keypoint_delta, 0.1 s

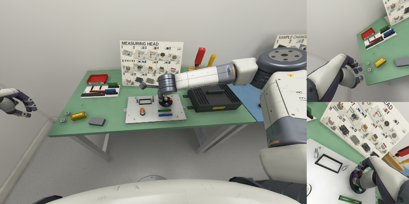R 45 455 422, 0 100 0, 5 0 100, 10, tips 16 35 124, 23 60 126, 7 60 125, -10 41 60, -22 41 54. L -481 322 230, -1 100 0, 28 0 -96, 12, tips 15 -33 124, 24 -61 126, 6 -61 125, -10 -40 66, -22 -39 60. Base. Head -5 49. Camera 510, 0 76 66, 100 0 0

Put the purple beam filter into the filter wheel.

R500506500501500510499500490t500505498i500498499m500497499r500500500l500500500 L500500500502500495499499504t500500500i500500499m500500500r500500500l500500500
